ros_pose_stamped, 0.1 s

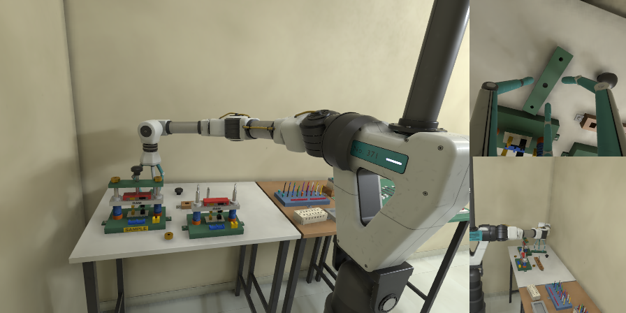R 502 -671 33, -1 0 -100, -97 23 1, 70, tips 0 -41 199, 36 21 199, -36 21 199. Base. Camera 445 305 515, -30 -91 -28, -96 28 10
pose: {position: {x: 0.5023, y: -0.6713, z: 0.0334}, orientation: {x: 0.621, y: -0.784, z: -0.002, w: 0.002}}
gripper: {position: 0.0697}
thumb: {thumb_x: 0.0000, thumb_y: -0.0412, thumb_z: 0.1994}
index: {index_x: 0.0355, index_y: 0.0206, index_z: 0.1992}
middle: {middle_x: -0.0357, middle_y: 0.0209, middle_z: 0.1989}
base: {forward: 0.0000, left: 0.0000, turn_left: 0.000}

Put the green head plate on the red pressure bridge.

pose: {position: {x: 0.5022, y: -0.6710, z: 0.0255}, orientation: {x: 0.621, y: -0.784, z: -0.002, w: 0.002}}
gripper: {position: 0.0701}
thumb: {thumb_x: 0.0000, thumb_y: -0.0418, thumb_z: 0.1995}
index: {index_x: 0.0358, index_y: 0.0207, index_z: 0.1993}
middle: {middle_x: -0.0359, middle_y: 0.0212, middle_z: 0.1990}
base: {forward: 0.0001, left: 0.0001, turn_left: 0.000}
